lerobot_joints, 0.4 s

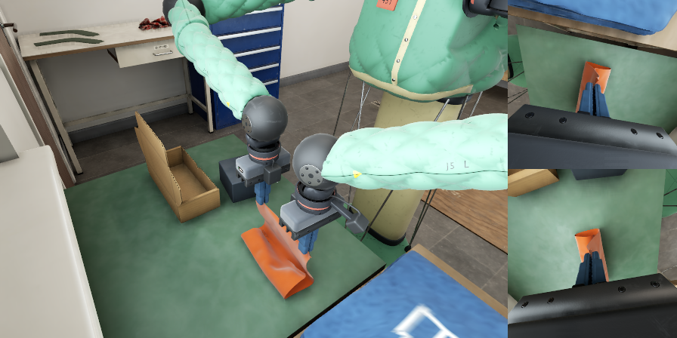R joints 80 20 -101 104 77 -78 -1, 657 96 885, 0 0 -100, -100 5 0, 2. L joints 94 52 -119 115 81 -66 -28, 665 256 883, -1 0 -100, 100 -5 -1, 2. Torso joints 750. Base. Camera 974 514 1374, -45 -65 -61, -83 56 1
{"right_j1.pos": 80.3, "right_j2.pos": 19.8, "right_j3.pos": -100.9, "right_j4.pos": 104.3, "right_j5.pos": 77.1, "right_j6.pos": -78.4, "right_j7.pos": -0.6, "right_grip.pos": 2, "left_j1.pos": 94.1, "left_j2.pos": 51.9, "left_j3.pos": -118.8, "left_j4.pos": 115.4, "left_j5.pos": 80.6, "left_j6.pos": -65.8, "left_j7.pos": -28.0, "left_grip.pos": 2, "t1.pos": 750.3, "forward.pos": 0.0, "left.pos": 0.0, "turn_left.pos": 0.0}

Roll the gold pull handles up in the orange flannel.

{"right_j1.pos": 78.8, "right_j2.pos": 17.9, "right_j3.pos": -101.7, "right_j4.pos": 93.5, "right_j5.pos": 77.5, "right_j6.pos": -75.4, "right_j7.pos": -8.9, "right_grip.pos": 0, "left_j1.pos": 90.8, "left_j2.pos": 46.5, "left_j3.pos": -118.2, "left_j4.pos": 104.0, "left_j5.pos": 82.9, "left_j6.pos": -62.9, "left_j7.pos": -33.7, "left_grip.pos": 0, "t1.pos": 747.8, "forward.pos": 0.1, "left.pos": 0.0, "turn_left.pos": 0.0}
